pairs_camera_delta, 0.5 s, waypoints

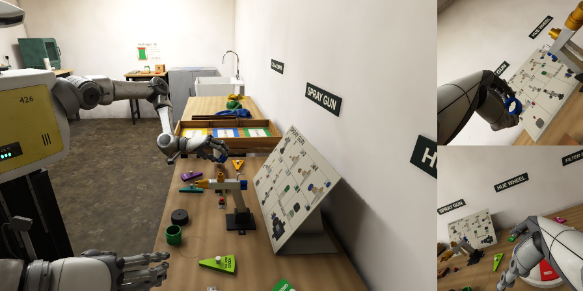R -163 219 491, 34 18 92, 94 0 -35, 104, tips 9 -10 133, 25 112 135, 7 113 135, -11 113 131. L 12 46 1010, 81 53 26, -56 59 58, 35, tips 14 -24 134, 26 -76 135, 7 -76 135, -11 -46 60. Base. Camera 596, -1 -92 -40

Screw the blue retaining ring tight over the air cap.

R: position x=+0 y=+0 z=+0 thumb thumb_x=+0 thumb_y=+0 thumb_z=+0 index index_x=+0 index_y=+0 index_z=+0 middle middle_x=+0 middle_y=+0 middle_z=+0 ring ring_x=+0 ring_y=+0 ring_z=+0 | L: position x=-111 y=+51 z=-141 rotation rx=+18.8 ry=+17.4 rz=-20.0 grip=-15 thumb thumb_x=+2 thumb_y=-21 thumb_z=-6 index index_x=-1 index_y=+10 index_z=-2 middle middle_x=+0 middle_y=+11 middle_z=-3 ring ring_x=+0 ring_y=+0 ring_z=+0
